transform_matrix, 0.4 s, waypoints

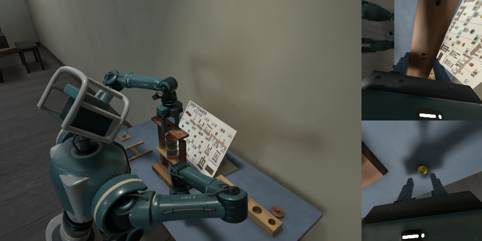R 314 -137 60, -1 0 -100, -26 -96 0, 45. L 415 65 327, 0 0 -100, 100 -1 0, 58. Base. Camera -98 -717 924, 51 69 -51, 80 -60 -3
right matrix: 0.965 -0.264 -0.007 0.314 -0.264 -0.965 0.000 -0.137 -0.007 0.002 -1.000 0.060; gripper: 0.045
left matrix: 0.009 1.000 -0.003 0.415 1.000 -0.009 0.004 0.065 0.004 -0.003 -1.000 0.327; gripper: 0.058
base: 0.000 0.000 0.000

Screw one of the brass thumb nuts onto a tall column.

right matrix: 0.965 -0.263 -0.007 0.313 -0.263 -0.965 0.000 -0.137 -0.007 0.002 -1.000 0.061
left matrix: 0.014 1.000 -0.005 0.427 1.000 -0.014 0.002 0.065 0.002 -0.005 -1.000 0.325; gripper: 0.048
base: -0.001 0.000 0.000
